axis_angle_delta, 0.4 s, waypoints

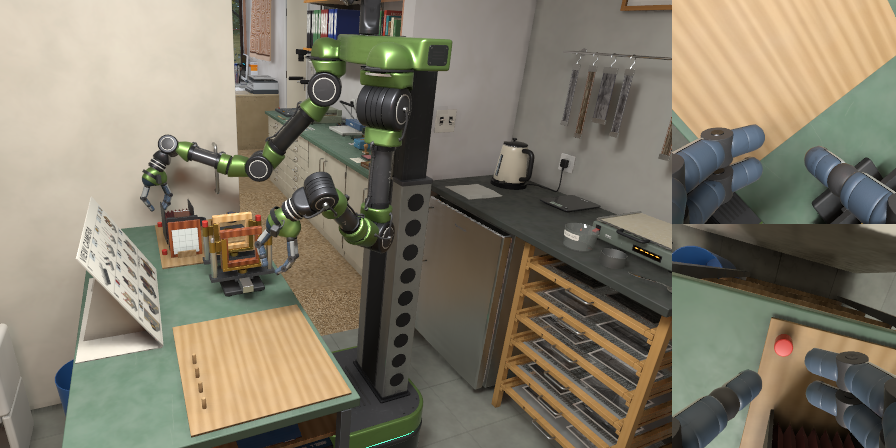R 671 -434 959, 0 0 -100, -94 -34 0, 27, tips 0 -23 146, 12 22 147, -12 21 147. L 431 328 1041, 26 1 -97, 74 -64 19, 25, tips 0 22 145, 12 -21 147, -12 -21 147. Base. Camera 723 1384 1605, -37 -85 -38, -92 39 4

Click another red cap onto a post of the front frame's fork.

right position: 0.2 0.1 -5.7; gripper: 2.7; thumb: 0.0 0.0 0.0; index: 0.0 0.0 0.0; middle: 0.0 0.0 0.0
left position: 0.0 -0.1 -0.2; rotation: -0.40 -0.33 -0.85 0.1; gripper: 2.5; thumb: 0.0 -0.1 0.0; index: 0.0 0.1 0.0; middle: 0.0 0.1 0.0
base: 0.0 0.0 0.0
